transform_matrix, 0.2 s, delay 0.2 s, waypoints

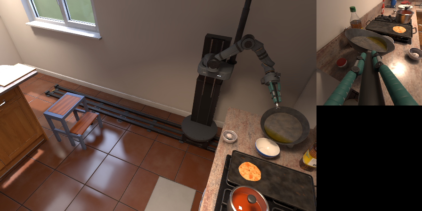R 398 553 237, 78 39 -48, 62 -55 56, 22. Base. Camera 1732 255 1131, -68 -32 -66, -43 91 0
matrix: 0.044 0.622 0.782 0.398 0.741 -0.545 0.392 0.553 0.670 0.562 -0.485 0.237; gripper: 0.022
base: 0.000 0.000 0.000

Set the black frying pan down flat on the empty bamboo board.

matrix: 0.067 0.636 0.769 0.407 0.696 -0.582 0.421 0.546 0.715 0.507 -0.481 0.255; gripper: 0.000
